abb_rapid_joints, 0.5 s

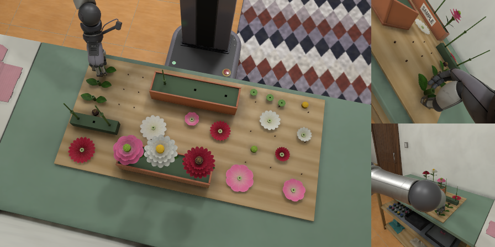R joints 118 84 30 117 -134 -29 46, 443 -294 806, 0 0 -100, 98 20 0, 28, tips 13 19 104, 20 60 105, 5 60 105, -8 34 55. Torso joints 765. Base. Camera 936 134 1859, -31 -8 -95, -22 98 -1
MoveAbsJ [118.3,84.0,30.1,116.9,-133.7,-29.4,46.0], vmax, fine, tool0;
g_MoveTo 28.1;
Set_thumb [12.6,19.1,104.4];
Set_index [20.0,59.9,105.1];
Set_middle [4.9,59.6,104.9];
Set_ring [-8.5,34.0,55.4];
Set_torso [764.6];
Set_base [0.0,0.0,0.0];

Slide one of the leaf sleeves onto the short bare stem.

g_MoveTo 11.9;
Set_thumb [12.6,26.8,104.4];
Set_index [20.1,51.2,105.1];
Set_middle [4.9,51.4,104.9];
Set_ring [-8.4,34.1,55.0];
Set_base [0.1,0.1,0.0];
